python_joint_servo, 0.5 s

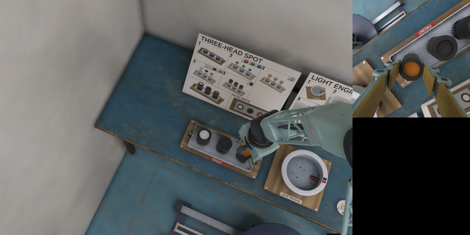R joints 42 28 134 0 18 90, 429 -355 98, 0 0 -100, 75 -66 0, 57. Torso joints 89. Base. Camera 571 40 1412, 12 -30 -95, -92 -40 1
arm.servo_j([0.726, 0.490, 2.337, -0.007, 0.315, 1.574])
arm.gripper.move(0.057)
torso.move(0.089)
base.move(0.000, 0.000, 0.000)

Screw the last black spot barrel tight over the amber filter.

arm.servo_j([0.729, 0.491, 2.338, 0.011, 0.311, 2.395])
arm.gripper.move(0.051)
